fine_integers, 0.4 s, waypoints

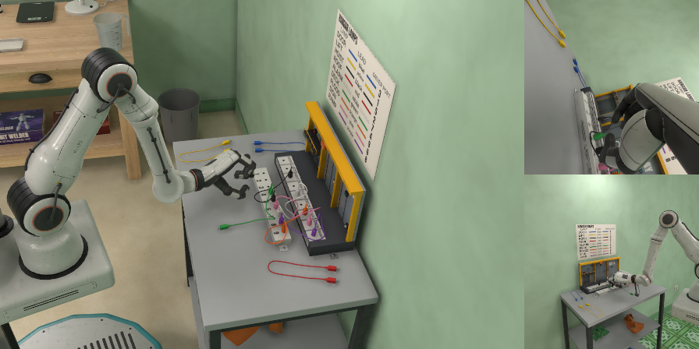R 669 76 880, 74 -31 -60, 64 59 49, 11, tips 24 44 154, 25 90 156, 9 62 105, -14 57 94, -31 56 85. Base. Camera 66 -1074 2033, 37 66 -65, 89 -45 4
66926,7640,87976,11160,19128,1505,1082,2408,4374,15424,2458,9017,15646,912,6155,10493,-1428,5724,9428,-3059,5577,8479,0,0,0

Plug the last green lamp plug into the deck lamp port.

64798,5402,88318,11877,20842,6258,1078,2406,4382,15424,2435,8967,15639,907,6170,10520,-1432,5730,9419,-2989,5577,8416,-11,12,-2
